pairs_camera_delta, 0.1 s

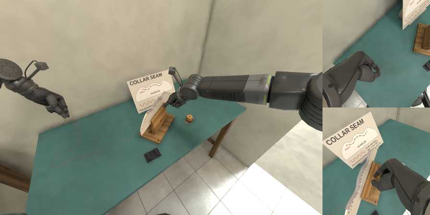R 23 -12 606, -65 55 53, 42 -32 85, 1, tips 15 35 124, 16 58 126, 6 44 74, -10 40 66, -21 39 60. L -423 32 508, 47 86 19, 16 12 -98, 0, tips 15 -39 124, 17 -53 126, 7 -44 70, -9 -40 62, -21 -39 56. Base. Head 14 35. Camera 579, -2 -76 -65

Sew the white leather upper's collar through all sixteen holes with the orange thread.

R: position x=+0 y=+0 z=+0 rotation rx=+0.1 ry=+0.0 rz=+0.0 grip=+1 thumb thumb_x=+0 thumb_y=+0 thumb_z=+0 index index_x=+0 index_y=+0 index_z=+0 middle middle_x=+0 middle_y=+0 middle_z=+0 ring ring_x=+0 ring_y=+0 ring_z=+0 little little_x=+0 little_y=+0 little_z=+0 | L: position x=+52 y=-10 z=+29 rotation rx=-0.1 ry=+3.5 rz=-9.5 grip=+1 thumb thumb_x=+0 thumb_y=-3 thumb_z=-1 index index_x=+0 index_y=+2 index_z=-1 middle middle_x=+0 middle_y=+0 middle_z=+0 ring ring_x=+0 ring_y=+0 ring_z=+0 little little_x=+0 little_y=+0 little_z=+0 | base forward=+0 left=+0 turn_left=+0.0
